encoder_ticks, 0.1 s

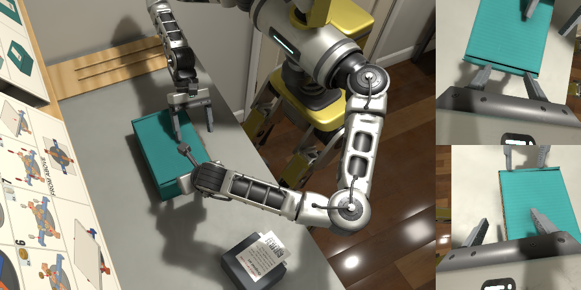R joints 72 56 -93 132 62 -43 -5, 352 -54 91, 24 62 -75, 97 -13 20, 90. L joints 72 42 -80 99 100 -66 -47, 434 69 89, -8 -53 -84, -99 14 1, 70. Torso joints 388. Base. Camera 699 539 1037, -33 -45 -83, -82 57 2
2871,2685,989,3554,2754,1559,1997,90,2867,2526,1133,3172,3188,1296,1512,70,388,0,0,2048

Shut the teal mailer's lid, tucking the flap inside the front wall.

2881,2680,973,3542,2774,1569,1990,90,2862,2525,1127,3172,3175,1302,1510,70,389,0,0,2048
